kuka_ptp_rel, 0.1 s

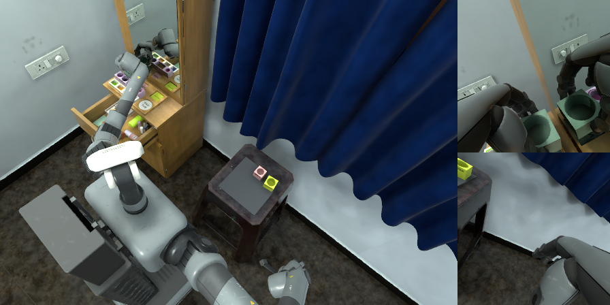R joints 38 127 -83 125 -139 12 -106, 338 -469 132, 0 0 -100, 97 -25 0, 96, tips 17 -13 122, 29 106 123, 6 107 125, -18 107 121. L joints 18 42 22 72 -3 -77 75, 521 731 215, 29 9 -95, 7 -99 -7, 51, tips 16 -13 123, 27 -81 125, 6 -81 125, -14 -43 56. Torso joints 412. Base. Camera -47 -330 1365, 43 28 -86, 68 -72 11

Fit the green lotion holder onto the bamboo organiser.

L: PTP_REL {A1 -0.03, A2 -0.20, A3 -0.16, A4 -0.42, A5 -0.19, A6 0.50, A7 0.25}
L: GRIP(37.0)
